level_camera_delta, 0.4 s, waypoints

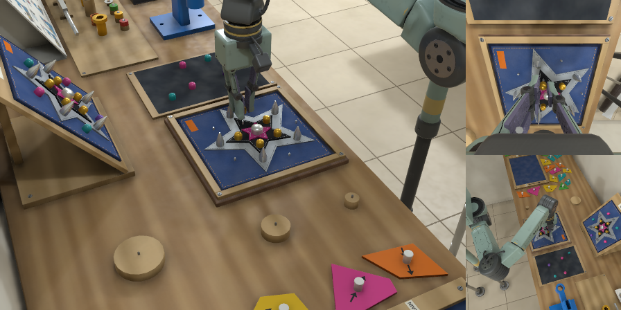R 9 622 870, 0 100 0, 91 0 41, 12. Base. Camera 681, -1 65 76, 100 2 0

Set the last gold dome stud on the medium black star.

R500519501500500500492 B500500500
